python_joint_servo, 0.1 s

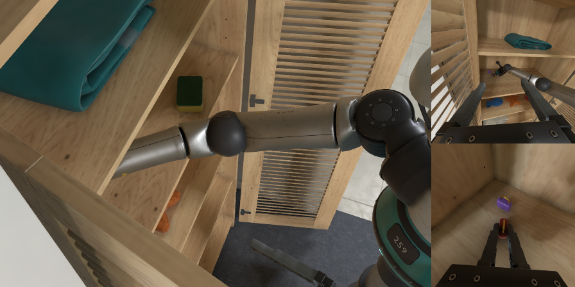R joints 64 35 -46 41 -136 48 17, 675 -412 17, 68 -18 -71, -28 -96 -2, 17. L joints 64 32 -21 127 -100 76 29, 385 -14 350, 44 -85 -29, -83 -50 22, 80. Torso joints 455. Camera 498 167 969, -23 -52 -83, -91 41 -1
right.servo_j([1.125, 0.618, -0.798, 0.711, -2.372, 0.843, 0.299])
right.gripper.move(0.017)
left.servo_j([1.114, 0.560, -0.367, 2.222, -1.745, 1.328, 0.501])
left.gripper.move(0.080)
torso.move(0.455)

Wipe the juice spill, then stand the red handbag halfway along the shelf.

right.gripper.move(0.011)
